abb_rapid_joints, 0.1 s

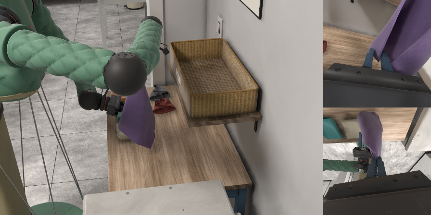R joints 90 43 -97 123 104 -92 68, 550 -115 1152, -33 -7 -94, 22 -98 0, 4. L joints 21 27 -76 126 -45 -79 78, 538 -62 966, 95 -14 -26, -13 -99 8, 21. Torso joints 857. Base. Camera 495 -1550 1871, 9 85 -52, 99 -12 -3
T_ROB_R: MoveAbsJ [90.0,42.8,-96.5,123.4,104.4,-91.9,67.5], vmax, fine, tool0;
T_ROB_R: g_MoveTo 4.2;
T_ROB_L: MoveAbsJ [20.8,27.3,-76.4,126.1,-44.8,-78.5,78.0], vmax, fine, tool0;
T_ROB_L: g_MoveTo 21.1;
Set_torso [856.8];
Set_base [0.0,0.0,0.0];

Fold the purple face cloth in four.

T_ROB_R: MoveAbsJ [90.0,42.8,-96.5,123.4,104.4,-91.9,67.6], vmax, fine, tool0;
T_ROB_R: g_MoveTo 0.0;
T_ROB_L: MoveAbsJ [20.8,27.3,-76.4,126.1,-44.7,-78.6,78.0], vmax, fine, tool0;
T_ROB_L: g_MoveTo 18.1;
